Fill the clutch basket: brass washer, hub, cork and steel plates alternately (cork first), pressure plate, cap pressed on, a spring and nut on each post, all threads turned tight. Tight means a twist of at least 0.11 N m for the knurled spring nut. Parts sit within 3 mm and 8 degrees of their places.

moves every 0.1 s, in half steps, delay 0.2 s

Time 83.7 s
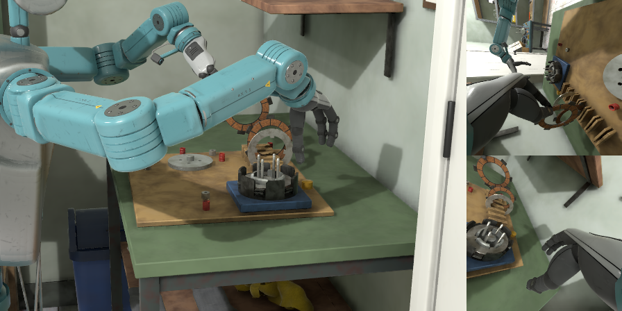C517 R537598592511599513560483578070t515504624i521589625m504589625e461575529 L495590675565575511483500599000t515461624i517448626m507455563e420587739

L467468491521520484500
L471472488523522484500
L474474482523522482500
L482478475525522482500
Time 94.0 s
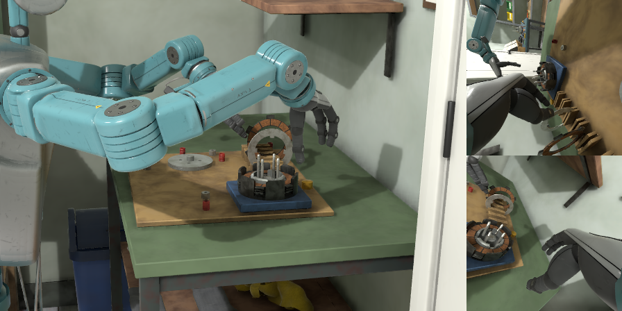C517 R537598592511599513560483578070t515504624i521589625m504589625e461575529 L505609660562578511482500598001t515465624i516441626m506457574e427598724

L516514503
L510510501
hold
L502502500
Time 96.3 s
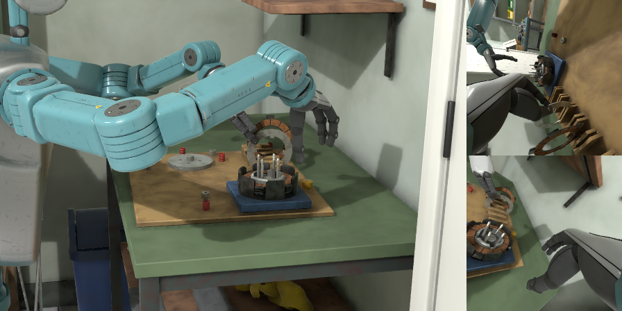C517 R537598592511599513560483578070t515504624i521589625m504589625e461575529 L511613661557581510482500598000t516458624i517447625m506456569e429597720

L500458500504502498500m500500497
L498464498506504496500
L494476495511512491500m500500497
L491486489517518487500
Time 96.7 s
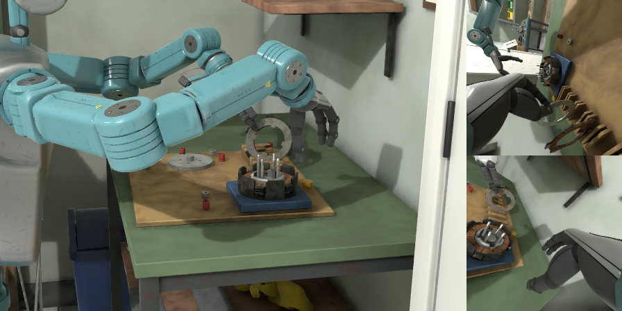C517 R537598592511599513560483578070t515504624i521589625m504589625e461575529 L511605661558581511483499599000t516459624i517447625m506456566e430593720

L489496485521522482500
L491500483523524482500t501490497m500499499
L491502483523524482500
L492502481522524480500
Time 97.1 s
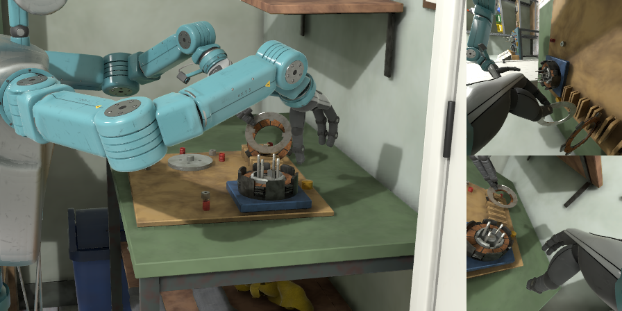C517 R537598592511599513560483578070t515504624i521589625m504589625e461575529 L509602658568572512496487599000t515458624i517447625m506456563e430590720

L495502482522524480500
L495504482523524482500
L497504482523522482500
L496504480523524482500
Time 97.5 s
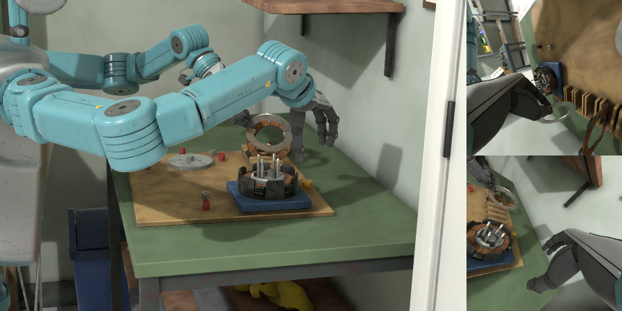C517 R537598592511599513560483578070t515504624i521589625m504589625e461575529 L508602654580560510510470595000t515458624i517447625m506455563e430590720

L497502482523524482500e500488502
L497504482522524480500
L497506482522524480500
L498506482523524482500
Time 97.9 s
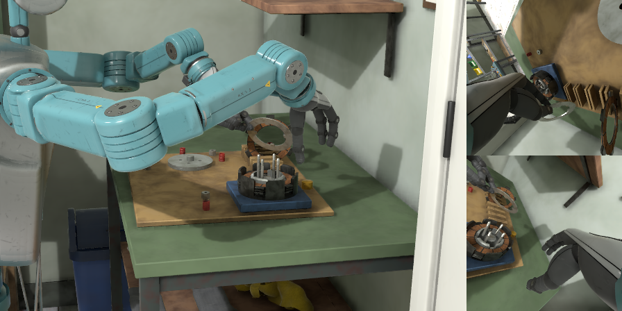C517 R537598592511599513560483578070t515504624i521589625m504589625e461575529 L508602650588546504521452585000t515458624i517447625m506455563e431588719

L499504484523524482500
L498504482522524480500
L501504484522524480500
L501504484525522482500e502478500
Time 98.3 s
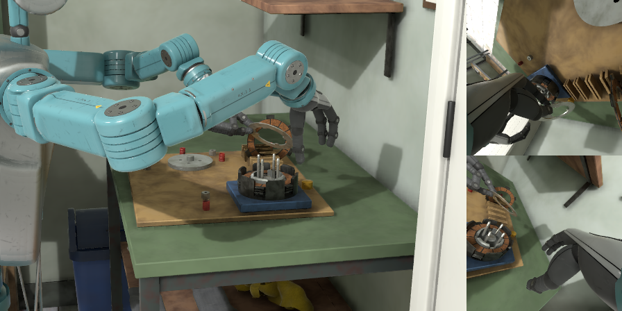C517 R537598592511599513560483578070t515504624i521589625m504589625e461575529 L508603646594533494527435571000t515458624i517447625m506455563e431587719

L500504482523522482500e502466502
L498504482523524482500t503490496
L501504486523524482500
L501504484522524480500
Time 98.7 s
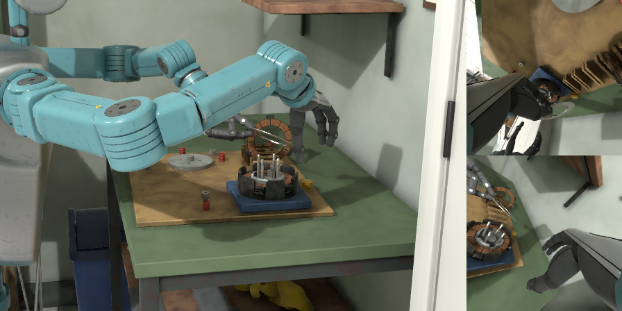C517 R537598592511599513560483578070t515504624i521589625m504589625e461575529 L508603642596521483527420554000t515459624i517447625m506455563e431583719

L501502484522524480500e502472498
L501504484523524482500e502464498
L503504486523524482500
L503504484523524482500
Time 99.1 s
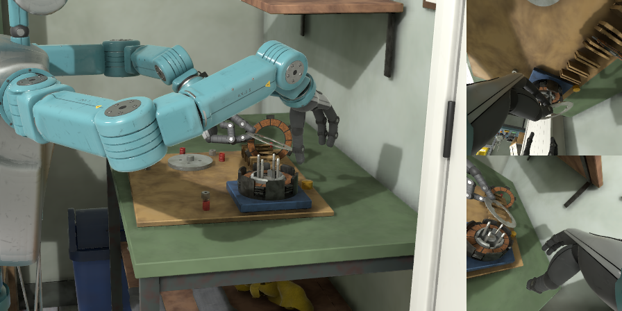C517 R537598592511599513560483578070t515504624i521589625m504589625e461575529 L508604638594512468523409534000t516459624i517447625m506455563e432580719

L503502484523524482500
L503504484524524480500e501500492
L503504484522522480500e501502492
L503504486521522482500e501498494
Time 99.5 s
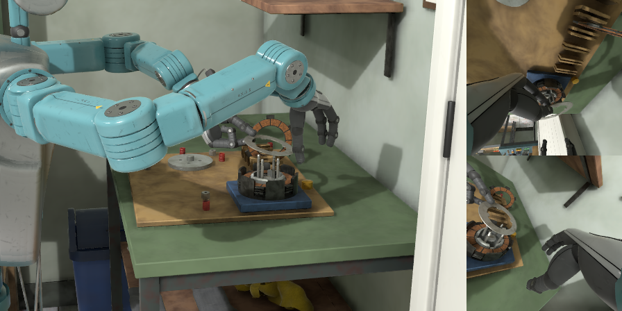C517 R537598592511599513560483578070t515504624i521589625m504589625e461575529 L508604634588506453514402514000t516459624i517447625m506455563e432576717

L503502490517516487500
L503500494511510491500
hold
hold
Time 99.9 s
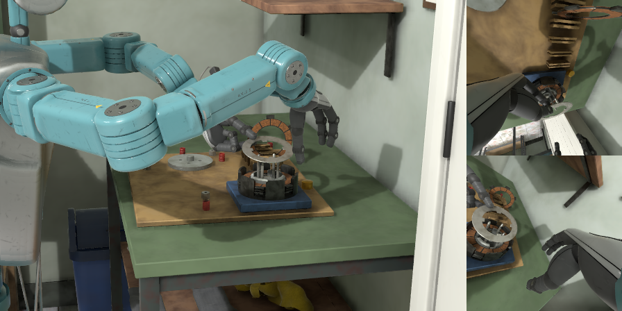C517 R537598592511599513560483578070t515504624i521589625m504589625e461575529 L508605630581503442503400499000t516459624i517447625m506455563e432576716

hold
hold
hold
L498506500490498501500
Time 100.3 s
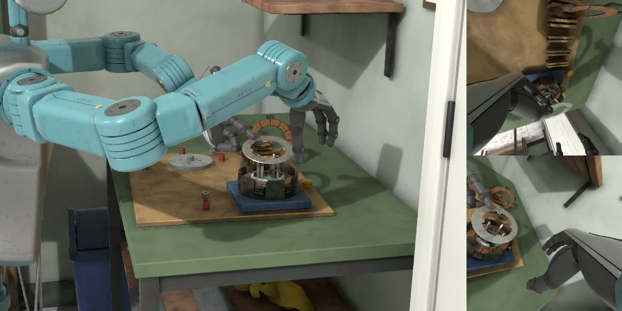C517 R537598592511599513560483578070t515504624i521589625m504589625e461575529 L509605630581503441502400497000t516459624i517447625m506455563e432575715

L498510498482496502500
L500516500476494502500
L500520500476494500500
L500528500484496501500
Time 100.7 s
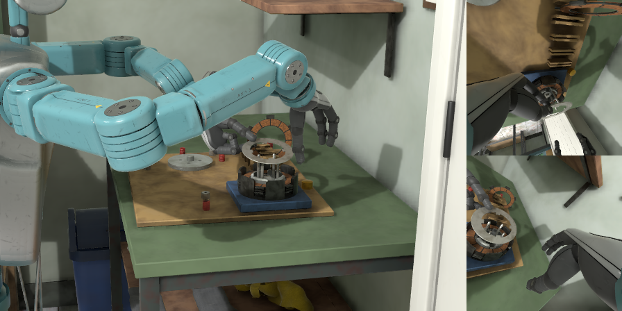C517 R537598592511599513560483578070t515504624i521589625m504589625e461575529 L508606630582499442503400506000t516459624i517447625m506455563e432578717

L500534500
L500536500502500504500
L500530498509500507500
L500518498509500507500
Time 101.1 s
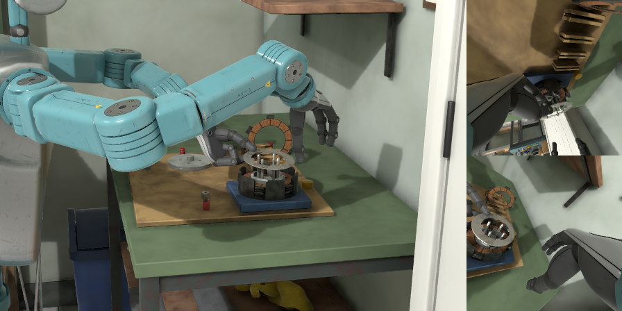C517 R537598592511599513560483578070t515504624i521589625m504589625e461575529 L508613630583495445504401515000t516459624i517447625m506455563e431586718

L500506500506500505500
hold
hold
Lt502492498i500507498
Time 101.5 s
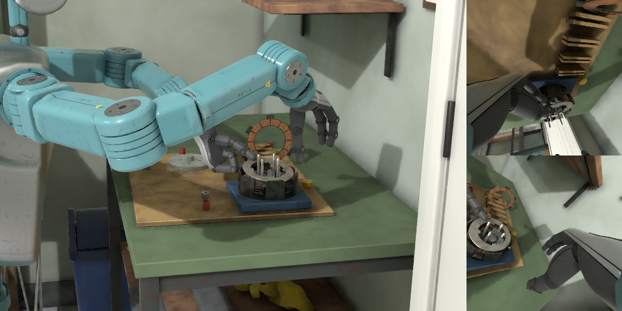C517 R537598592511599513560483578070t515504624i521589625m504589625e461575529 L508616630583501445508401510000t516459624i517447625m506455563e432585716

L500498500t501497499i500502499
L498496502t500501500i500499500
L496496504
L493498509t500501500i500498500
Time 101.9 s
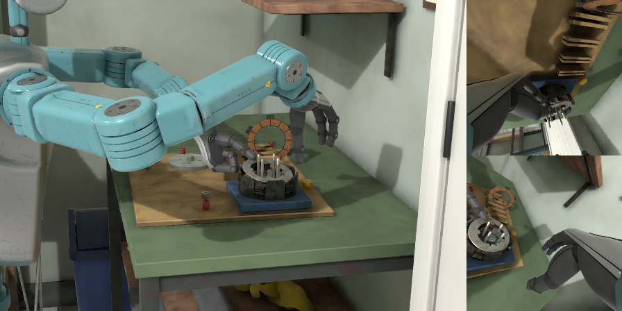C517 R537598592511599513560483578070t515504624i521589625m504589625e461575529 L508616630583502445509401510000t515460624i516446625m506455563e432585716

L489500511t500502500
L487502515
L485502517i500499500
L487500517
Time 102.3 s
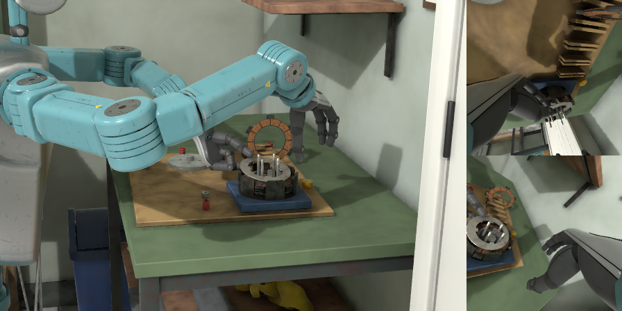C517 R537598592511599513560483578070t515504624i521589625m504589625e461575529 L507616632583501445508401510000t515461624i517444625m506455563e431585718

L489498515498498500500
L491496511494494504500t500501500m500500502
L493494511491490509500i499499500m500500504
L491492511483484513500t500502500m500503506
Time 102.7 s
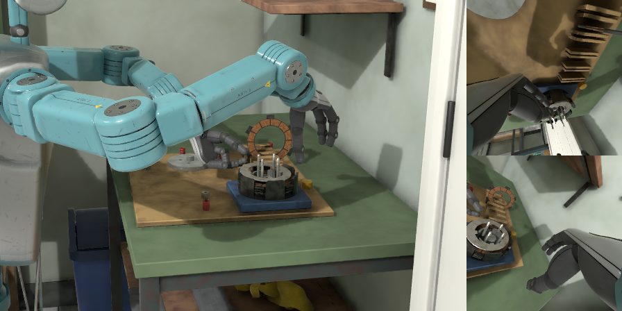C517 R537598592511599513560483578070t515504624i521589625m504589625e461575529 L504616636584501446509401511000t515463624i517444625m506455563e430585723

L491492517477478516500i499499500m500501507
L492492519475476518500m500499504
L494492521476478520500m500499504
L496492520476478520500
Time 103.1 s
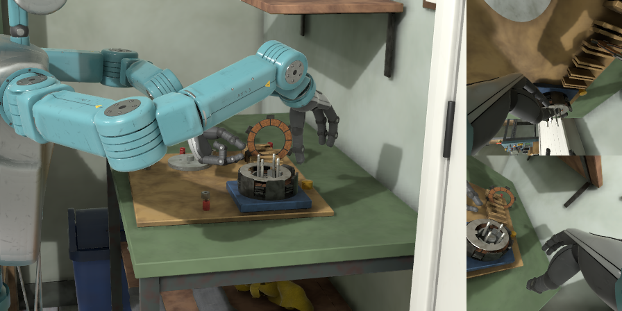C517 R537598592511599513560483578070t515504624i521589625m504589625e461575529 L502614639590504457517405526000t515464624i516442625m506457570e429587725

L498492520475476518500m500501503
L498492520477476518500m500500502
L498490520477476518500
L498490522476476520500
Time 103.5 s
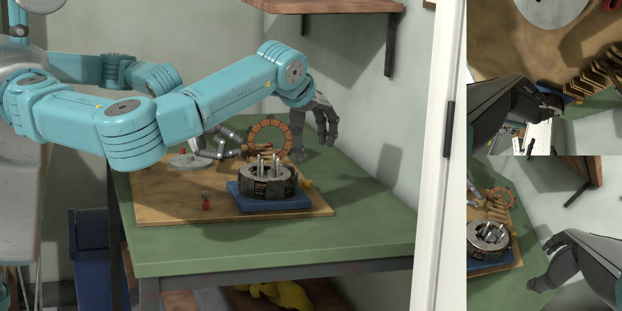C517 R537598592511599513560483578070t515504624i521589625m504589625e461575529 L502613644595511472524415546000t515465624i516442625m506457574e427590727

L498492522476476520500
L500494522475478518500
L502492520475478518500
L502492520475476518500
